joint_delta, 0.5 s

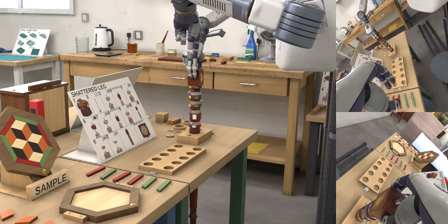R joints -41 113 16 110 140 -40 -71, 441 -317 278, -2 -1 -100, 30 95 -2, 46, tips 15 15 124, 23 76 125, 6 76 125, -10 43 56, -22 41 51. L joints 77 82 -60 109 -53 89 120, 401 331 434, 0 0 -100, 3 100 0, 31, tips 13 -24 124, 21 -74 125, 4 -67 125, -10 -42 57, -22 -41 51. Torso joints 817. Base. Camera 282 1686 587, 13 -96 -23, -99 -14 0

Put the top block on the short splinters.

R517499476514485534544486t501525495i499487497m500488497r500500500l501499501 L500500500500500500500501t500500500i500500500m500500500r500499500l501500501
